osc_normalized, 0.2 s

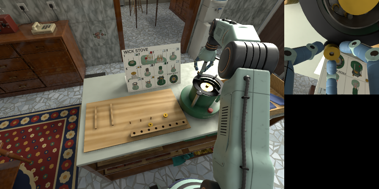R 576 -291 1031, 0 0 -100, 4 100 0, 31, tips 0 -23 147, 21 12 147, -21 12 147. Base. Head -12 50. Camera 47 194 1534, 63 -13 -77, -21 -98 0

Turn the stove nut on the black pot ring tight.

[0.000, 0.000, 0.000, 0.008, -0.001, 0.705, 0.56, 0.000, 0.000, 0.000, 0.000, 0.000, 0.000, 0.000, 0.000, 0.000, 0.000, 0.000, 0.000, 0.000, 0.000]
